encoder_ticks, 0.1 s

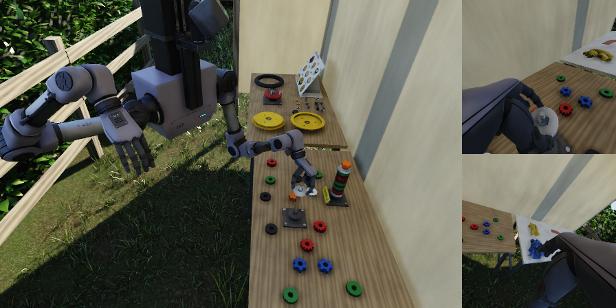R joints 50 98 125 -76 96 -145, 288 -345 1393, 0 0 -100, 100 0 0, 96, tips 15 -12 123, 26 105 124, 5 106 125, -16 106 122, -40 102 103. L joints 9 3 119 13 -86 31, 515 226 1014, 9 -44 -89, -96 -28 4, 34, tips 15 -12 125, 23 -76 126, 5 -45 63, -12 -43 56, -28 -41 51. Torso joints 541. Base. Camera 892 -581 1867, -56 56 -62, 71 71 0
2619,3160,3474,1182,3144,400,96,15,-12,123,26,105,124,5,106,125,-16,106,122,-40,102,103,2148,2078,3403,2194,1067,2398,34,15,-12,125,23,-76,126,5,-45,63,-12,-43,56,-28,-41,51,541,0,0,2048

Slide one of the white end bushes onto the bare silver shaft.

2618,3161,3474,1183,3143,400,96,15,-12,123,26,105,124,5,106,125,-16,106,122,-40,102,103,2110,2075,3349,2193,1157,2378,19,18,-31,123,21,-58,122,5,-45,63,-12,-43,56,-28,-41,51,541,0,0,2048
